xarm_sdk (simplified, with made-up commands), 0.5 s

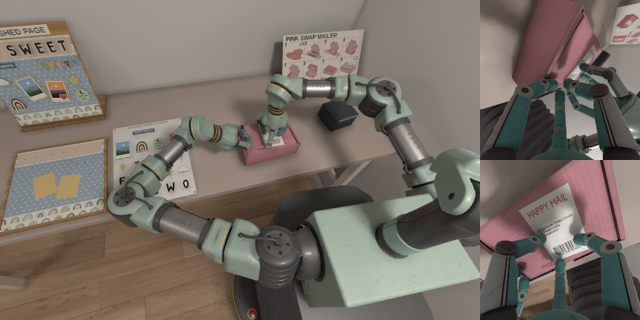R 498 77 89, 1 -6 -100, -78 -63 3, 50, tips 0 -33 147, 28 16 146, -29 17 147. L 475 174 94, 12 -78 -61, 90 -17 40, 11, tips 0 15 146, 10 -6 146, -12 -7 147. Base. Camera -29 343 822, 51 -15 -85, -18 -98 7
right.set_servo_cartesian([498.1, 77.2, 88.7, 178.5, -2.9, -51.0])
right.set_gripper_position(299)
right.move_thumb(0.0, -33.3, 147.1)
right.move_index(28.4, 16.3, 146.5)
right.move_middle(-28.5, 16.7, 146.8)
left.set_servo_cartesian([475.5, 174.0, 93.8, 147.2, 43.0, 55.7])
left.set_gripper_position(68)
left.move_thumb(0.0, 14.7, 146.2)
left.move_index(10.2, -6.3, 146.0)
left.move_middle(-12.4, -7.1, 147.1)
base.move(0.0, 0.0, 0.0)

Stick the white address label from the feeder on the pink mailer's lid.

right.set_servo_cartesian([504.2, 28.7, 79.4, 178.4, -2.6, -51.0])
right.set_gripper_position(301)
right.move_thumb(0.0, -33.0, 147.1)
right.move_index(28.7, 16.4, 146.6)
right.move_middle(-28.5, 16.5, 146.9)
left.set_servo_cartesian([475.7, 172.3, 86.5, 147.4, 43.2, 55.7])
left.set_gripper_position(173)
left.move_thumb(0.0, 14.8, 146.3)
left.move_index(35.4, -16.2, 152.1)
left.move_middle(-12.3, -6.9, 147.1)
base.move(0.0, 0.1, 0.0)
